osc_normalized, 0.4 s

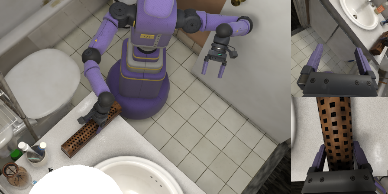R 549 -243 67, 34 -28 -90, -67 -74 -2, 56. L 353 234 252, 83 -17 -54, 0 -95 30, 68. Camera 1037 -174 1589, -38 9 -92, -2 99 11

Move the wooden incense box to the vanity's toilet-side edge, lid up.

[-0.014, -0.016, 0.001, 0.000, 0.001, 0.007, -0.35, 0.000, 0.000, 0.000, 0.000, 0.000, 0.000, -1.00]
